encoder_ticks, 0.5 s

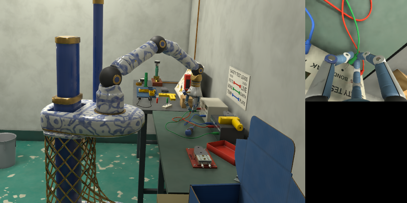R joints -52 56 -11 68 13 59 -71, 458 424 49, -4 0 -100, -34 94 2, 10, tips 0 -15 146, 9 6 145, -10 9 145. Torso joints 527. Base. Camera 518 -1493 573, -16 96 -25, 98 17 5
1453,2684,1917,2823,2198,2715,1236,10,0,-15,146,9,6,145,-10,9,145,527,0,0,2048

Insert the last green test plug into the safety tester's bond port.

1457,2691,1916,2808,2198,2728,1239,0,0,-3,140,-2,-1,138,2,-1,138,527,0,0,2048
